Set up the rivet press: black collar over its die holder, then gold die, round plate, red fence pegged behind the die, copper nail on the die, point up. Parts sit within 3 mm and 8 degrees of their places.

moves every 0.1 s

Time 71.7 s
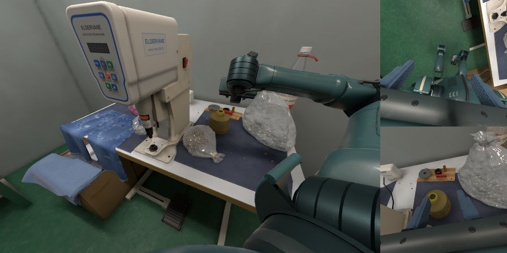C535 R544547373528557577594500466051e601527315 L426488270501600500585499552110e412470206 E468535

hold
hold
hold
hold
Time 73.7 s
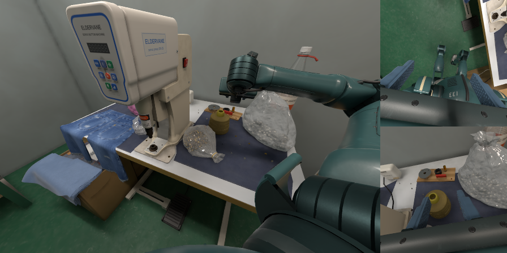C535 R544547373528557577594500466051e601527315 L426488270501600500585499552110e412470206 E468535

hold
hold
hold
hold
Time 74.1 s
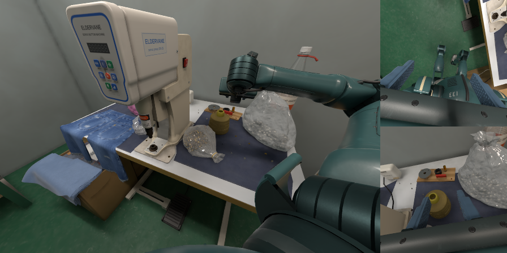C535 R544547373528557577594500466051e601527315 L426488270501600500585499552110e412470206 E468535

hold
hold
hold
hold
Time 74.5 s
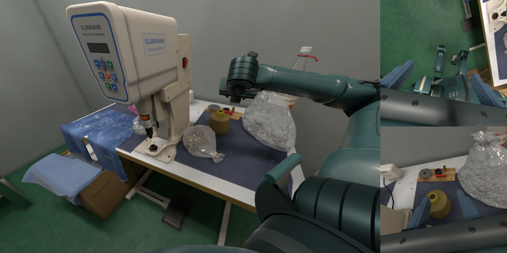C535 R544547373528557577594500466051e601527315 L426488270501600500585499552110e412470206 E468535

hold
hold
hold
hold
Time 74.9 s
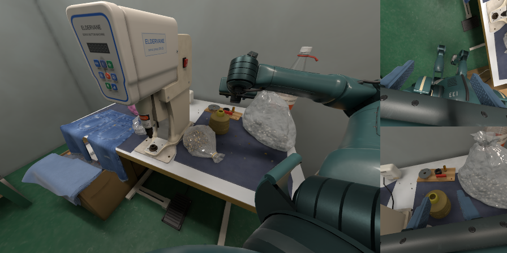C535 R544547373528557577594500466051e601527315 L426488270501600500585499552110e412470206 E468535

hold
hold
hold
hold
